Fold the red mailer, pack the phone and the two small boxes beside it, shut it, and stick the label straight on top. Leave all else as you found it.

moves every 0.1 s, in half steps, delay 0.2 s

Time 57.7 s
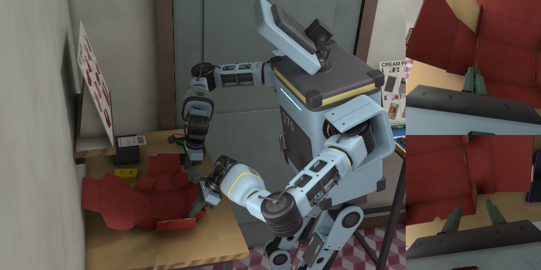C530 R488751620483599501477495597055e502684696 L489757568442581489483501598003e554704506

R387498483499504486500e490502438 L486536495509502449500
R399498484499504488500e494504430 L492534496506502464500
R413498485499502490500e496502430 L498528498503502482505
R423498487500502492500e500502424
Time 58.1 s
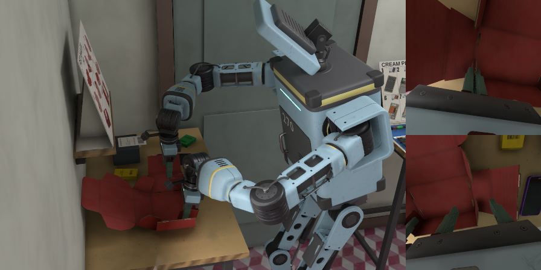C530 R465745617494600501479498598072e500681686 L485760568485599498485500599003e546700513

R439500490500502494500
R459496492
R480500497
R490500501500500500500
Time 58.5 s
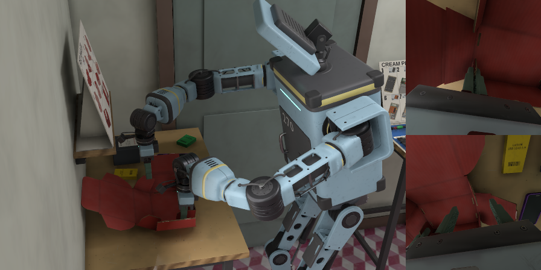C530 R449744614502600500481500598072e500682671 L484761568493600499486500599003e545700516

hold
hold
hold
hold
